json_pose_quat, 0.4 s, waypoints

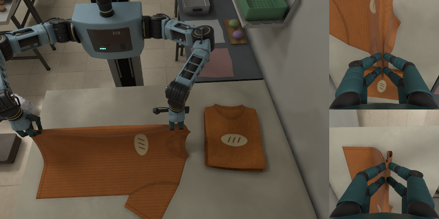R 547 -313 203, 4 0 -100, -100 0 -4, 0, tips 18 -1 130, 19 16 130, -19 13 131, -19 -3 131. L 549 283 204, 4 0 -100, -100 0 -4, 1, tips 19 6 131, 19 -11 131, -19 -12 132, -19 5 132. Base. Camera 962 210 1023, -51 3 -86, 6 100 0
{"right": {"position": [0.547, -0.313, 0.203], "rotation": [0.016, -0.707, 0.707, -0.013], "gripper": 0.000, "thumb": [0.018, -0.001, 0.130], "index": [0.019, 0.016, 0.130], "middle": [-0.019, 0.013, 0.131], "ring": [-0.019, -0.003, 0.131]}, "left": {"position": [0.549, 0.283, 0.204], "rotation": [0.013, -0.707, 0.707, -0.014], "gripper": 0.001, "thumb": [0.019, 0.006, 0.131], "index": [0.019, -0.011, 0.131], "middle": [-0.019, -0.012, 0.132], "ring": [-0.019, 0.005, 0.132]}, "base": [0.000, 0.000, 0.000]}

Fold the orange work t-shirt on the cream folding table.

{"right": {"position": [0.582, -0.316, 0.253], "rotation": [0.002, -0.707, 0.707, 0.000], "thumb": [0.018, 0.026, 0.110], "index": [0.019, -0.026, 0.101], "middle": [-0.019, -0.030, 0.098], "ring": [-0.019, 0.036, 0.095]}, "left": {"position": [0.584, 0.286, 0.254], "rotation": [0.027, -0.707, 0.707, -0.026], "gripper": 0.000, "thumb": [0.019, -0.023, 0.109], "index": [0.019, 0.033, 0.096], "middle": [-0.019, 0.032, 0.096], "ring": [-0.019, -0.039, 0.093]}}
